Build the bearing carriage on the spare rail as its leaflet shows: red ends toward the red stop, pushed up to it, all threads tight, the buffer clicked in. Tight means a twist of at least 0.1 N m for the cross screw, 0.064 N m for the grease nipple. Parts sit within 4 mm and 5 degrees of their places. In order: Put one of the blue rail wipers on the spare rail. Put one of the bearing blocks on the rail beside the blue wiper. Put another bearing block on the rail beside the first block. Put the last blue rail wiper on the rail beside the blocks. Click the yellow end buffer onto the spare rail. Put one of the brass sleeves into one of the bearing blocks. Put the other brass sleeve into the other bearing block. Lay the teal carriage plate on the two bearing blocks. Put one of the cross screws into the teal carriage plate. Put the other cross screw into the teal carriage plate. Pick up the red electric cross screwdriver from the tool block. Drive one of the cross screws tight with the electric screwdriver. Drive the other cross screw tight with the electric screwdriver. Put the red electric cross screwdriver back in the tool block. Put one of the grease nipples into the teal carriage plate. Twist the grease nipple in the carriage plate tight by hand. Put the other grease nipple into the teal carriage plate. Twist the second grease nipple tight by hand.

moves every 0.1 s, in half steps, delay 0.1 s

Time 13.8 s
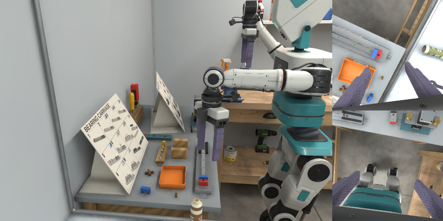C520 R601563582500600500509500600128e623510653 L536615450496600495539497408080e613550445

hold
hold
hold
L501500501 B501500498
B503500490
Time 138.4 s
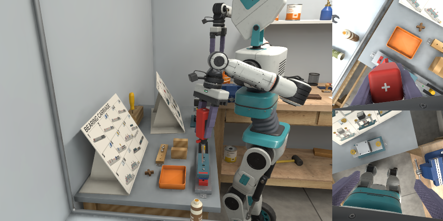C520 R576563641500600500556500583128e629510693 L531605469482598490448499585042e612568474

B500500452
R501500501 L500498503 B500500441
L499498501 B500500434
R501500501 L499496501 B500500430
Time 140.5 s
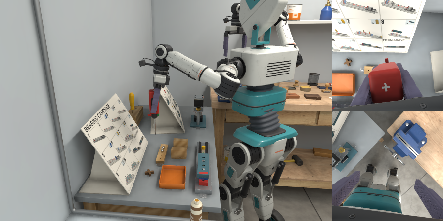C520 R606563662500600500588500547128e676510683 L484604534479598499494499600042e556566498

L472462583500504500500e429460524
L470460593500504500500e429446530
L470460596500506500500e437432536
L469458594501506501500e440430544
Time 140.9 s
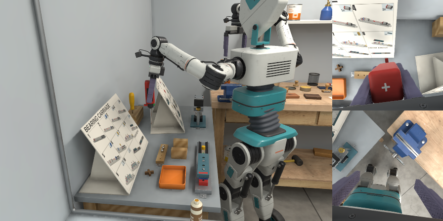C520 R606563662500600500588500547128e676510683 L478596552480598499497500600042e541554505

L467458596501506501500e438438551
L467458596e435452557
L469458594501504501500e440458561
L469460591501506501500e449452566
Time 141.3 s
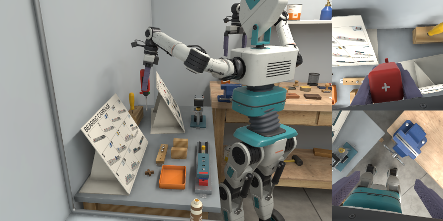C520 R606563662500600500588500547128e676510683 L471587573480598500501500600042e526542518

L469460591501506501500e451462570
L472460589501506501500e452474571
L472462583e463470569
L469460583503504503500e483444575
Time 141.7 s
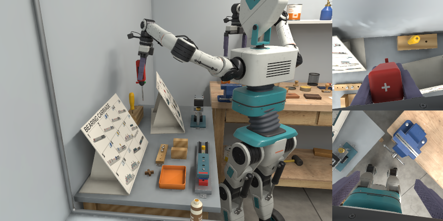C520 R606563662500600500588500547128e676510683 L465579593481598500505501600042e516534535

L469456589501506504500e494432586
L469458597501506504500e494440597
L467464601501506504500
L470492593501506501500
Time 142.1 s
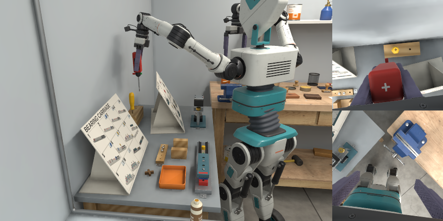C520 R606563662500600500588500547128e676510683 L459572611481598501507500600042e515524551

L473532582501506501500
L476564565
L482582548501504504500
L487590541
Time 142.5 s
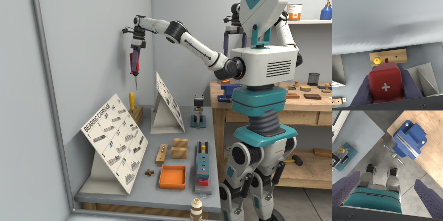C520 R606563663500600500588500547128e676510683 L453582630481598502511500599042e510523570

L488592537
L490580530
L493560518
L497532508501502501500
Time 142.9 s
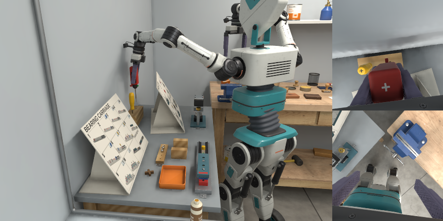C520 R606563663500600500588500547128e677510683 L450601637480598502512500599042e507529575

hold
L500498500
hold
hold
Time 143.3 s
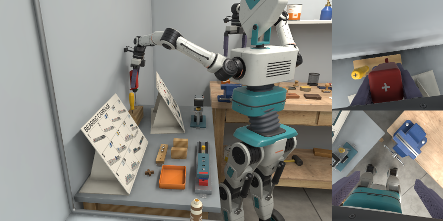C520 R606563662500600500588500547128e677510683 L450604638480598503512500599042e507529575

L501502499
L504514499499502499500
L503520497
L500516500
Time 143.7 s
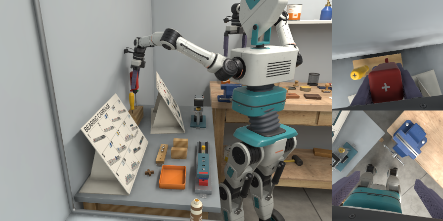C520 R606563662500600500588500547128e677510683 L451607638481598502513500599042e506530575

L500512500
L501512501
L501508499
L501502499
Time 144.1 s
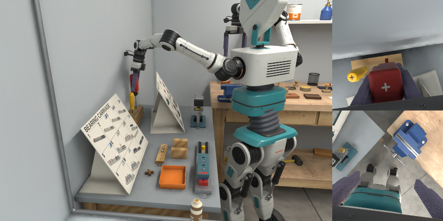C520 R606563662500600500588500547128e677510683 L450610638480598502513500599042e506531575

hold
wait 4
L503498500
L503498500499500499500
hold
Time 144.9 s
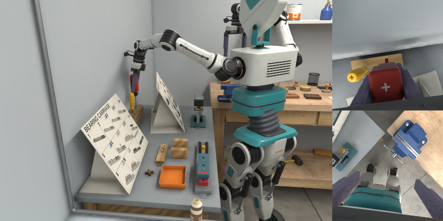C520 R606563662500600500588500547128e676510683 L450610638480598502513500599042e506531575

hold
L503520500
L501540499
L503554497
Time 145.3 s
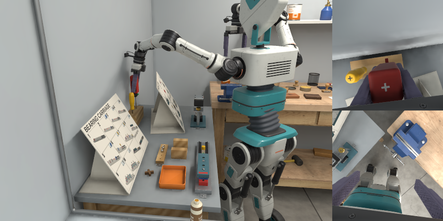C520 R606563662500600500588500547128e676510683 L450612638479598502513501599042e505531576

L501576496
L499558499
L501522499
L501504499
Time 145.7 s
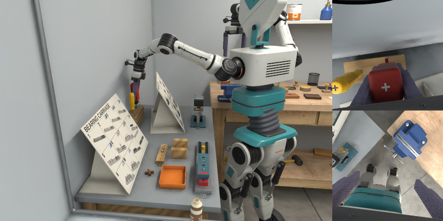C520 R606563662500600500588500547128e676510683 L451624638481598502513500599042e504535577

L500502500
hold
hold
hold
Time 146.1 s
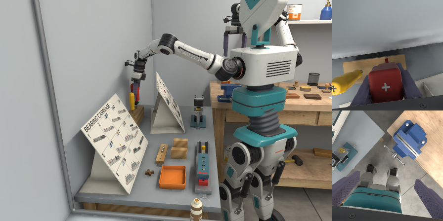C520 R606563662500600500588500547128e676510683 L451625638481598502513501599042e503536577

hold
L500500500500500500520
hold
hold
hold
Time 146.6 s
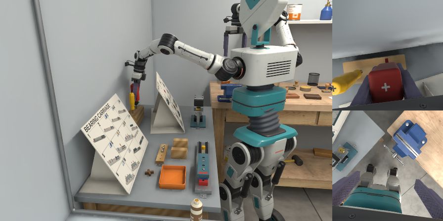C520 R606563662500600500588500547128e676510683 L451625638481598502513501599042e503536577

hold
hold
hold
hold
L501482499
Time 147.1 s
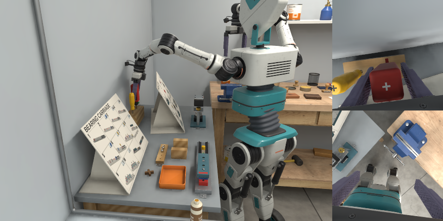C520 R606563662500600500588500547128e676510683 L451624638481598502513501599062e503535577

L500460500
L500440500
L500426500
L500420500
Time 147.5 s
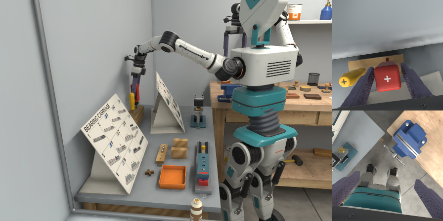C520 R606563662500600500588500547128e676510683 L451612638481598502513500599062e505531575

L503422500500496500461
L510434496501486499500
L519448493503478497500
L524464491504472496500
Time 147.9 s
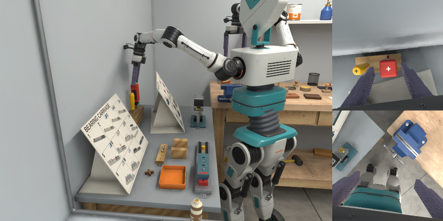C520 R606563662500600500588500547128e676510683 L453597637481598502504499600051e508526574

L527478491504468493500
L526488492504466493500
L524492493504468496500
L520496492503476497500
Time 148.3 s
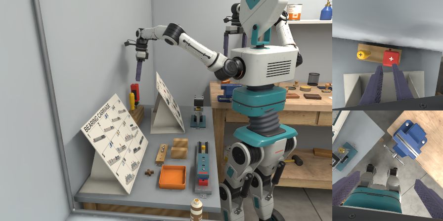C520 R606563662500600500588500547128e676510683 L458594635484599501482496598023e510524572

L514498495501484496500
hold
L500500500500498500500
hold
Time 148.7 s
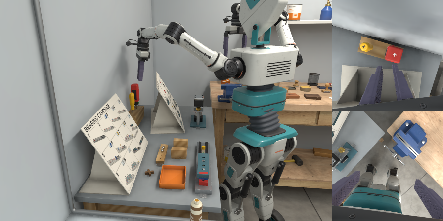C520 R606563662500600500588500547128e676510683 L460593634486599501472495596023e511523571

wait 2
L500500500
B500500503
B500500511
B500500523
